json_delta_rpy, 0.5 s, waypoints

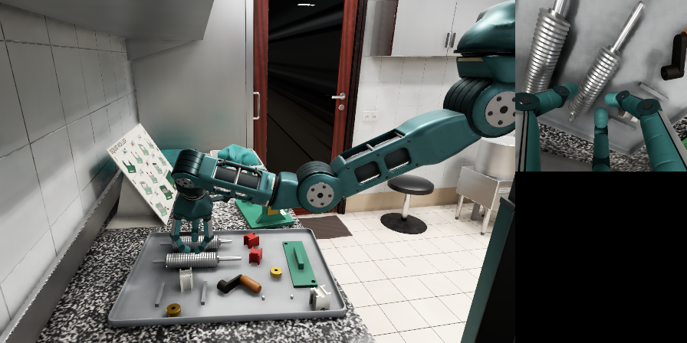R 670 -8 915, 8 1 -100, -20 98 0, 31, tips 0 -43 153, 12 7 152, -13 7 152. Base. Camera 417 651 1358, 13 -93 -33, -99 -14 1

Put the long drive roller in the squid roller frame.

{"arm": {"position": {"x": -0.1, "y": -0.2, "z": 0.0}, "grip": 0.31, "thumb": {"thumb_x": 0.0, "thumb_y": -4.0, "thumb_z": 0.0}, "index": {"index_x": 7.9, "index_y": 4.9, "index_z": 0.0}, "middle": {"middle_x": -7.9, "middle_y": 4.9, "middle_z": 0.0}}, "base": {"forward": 0.1, "left": 0.0, "turn_left": 0.0}}
